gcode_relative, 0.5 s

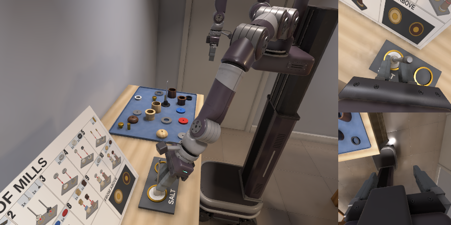R 266 -211 1064, 0 0 -100, 0 -100 0, 94. L 402 665 905, 47 17 -87, 35 -94 0, 24. Base. Camera 347 1103 1431, 9 -85 -52, -98 -16 8

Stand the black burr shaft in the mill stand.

T2 G91 G1 X-29.8 Y-17.0 Z20.6 A0.0 B0.1 C0.0 S23.6
